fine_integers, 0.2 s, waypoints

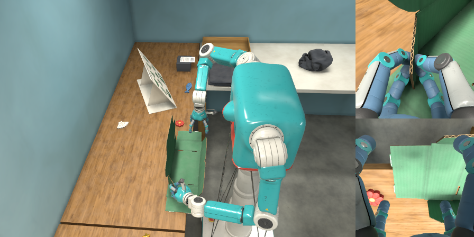R 276 -254 918, 0 0 -100, 71 70 0, 115, tips 0 -64 124, 64 0 124, 0 64 123, -64 0 123. L 390 129 862, 60 -72 -35, -42 -66 62, 0, tips 0 5 121, 9 0 121, 0 -8 122, -7 0 123. Base. Camera 249 984 2102, 9 -74 -67, -100 -8 -4
27552,-25388,91820,12162,28920,-10,11531,0,-6444,12352,6424,0,12360,0,6428,12328,-6378,0,12343,39004,12929,86230,20633,-1478,10039,2,0,515,12101,856,0,12137,0,-827,12166,-681,0,12273,0,0,0

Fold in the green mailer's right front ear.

26908,-25478,91512,12289,28869,-12,12610,0,-7244,12352,7224,0,12360,0,7228,12328,-7278,0,12343,39023,12939,85196,20864,-1481,9967,0,0,-1383,10710,-2330,0,9374,-100,2220,9552,2869,0,8514,2,2,-3
